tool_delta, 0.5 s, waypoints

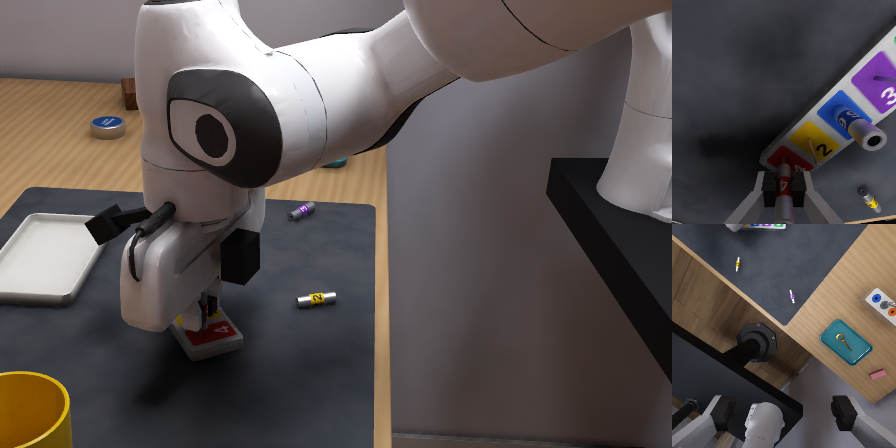R 59 179 1028, -4 98 -21, -58 15 80, 80. L -107 442 672, 0 100 -1, 35 1 94, 12. Camera 485, 2 46 89, 100 -4 0

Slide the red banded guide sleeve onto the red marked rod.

R500500500 L500500510500500500488
